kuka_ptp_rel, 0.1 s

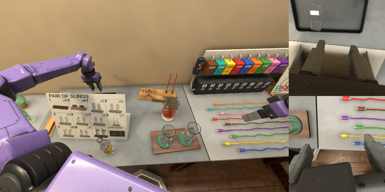R joints 141 72 45 108 -48 -89 21, 504 -337 1118, 21 15 -96, 57 -82 0, 94. L joints 132 72 33 89 78 88 -2, 487 489 995, -1 -1 -100, 25 -97 1, 42. Torso joints 825. Base. Head 20 51. Camera 122 26 1536, 59 21 -78, 34 -94 0

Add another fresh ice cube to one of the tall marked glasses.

L: PTP_REL {A1 -3.05, A2 0.18, A3 0.00, A4 -2.16, A5 1.67, A6 -3.20, A7 -1.13}
